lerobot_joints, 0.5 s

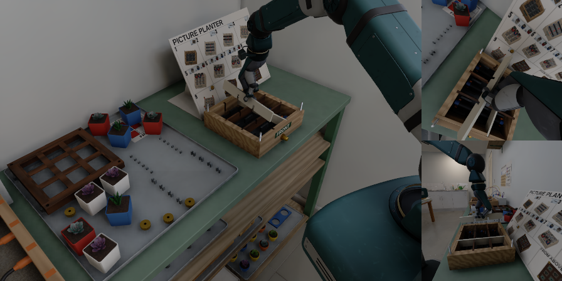R joints -1 57 66 52 -11, 667 20 137, -52 -13 -84, 83 17 -54, 0, tips 40 60 110, 20 44 119, 5 34 78. Torso joints 701. Base. Camera -133 456 730, 72 -26 -65, -34 -94 -1
{"j1.pos": -1.1, "j2.pos": 57.3, "j3.pos": 65.7, "j4.pos": 52.2, "j5.pos": -11.2, "grip.pos": 0, "thumb_x.pos": 40.2, "thumb_y.pos": 59.9, "thumb_z.pos": 109.8, "index_x.pos": 19.8, "index_y.pos": 43.8, "index_z.pos": 118.6, "middle_x.pos": 5.3, "middle_y.pos": 34.1, "middle_z.pos": 77.6, "t1.pos": 701.2, "forward.pos": 0.0, "left.pos": 0.0, "turn_left.pos": 0.0}

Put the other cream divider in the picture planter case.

{"j1.pos": -0.2, "j2.pos": 61.6, "j3.pos": 62.6, "j4.pos": 50.8, "j5.pos": -16.5, "grip.pos": 0, "thumb_x.pos": 34.5, "thumb_y.pos": 58.4, "thumb_z.pos": 111.7, "index_x.pos": 19.9, "index_y.pos": 44.0, "index_z.pos": 118.6, "middle_x.pos": 5.3, "middle_y.pos": 34.1, "middle_z.pos": 77.7, "t1.pos": 701.3, "forward.pos": 0.0, "left.pos": 0.0, "turn_left.pos": 0.0}
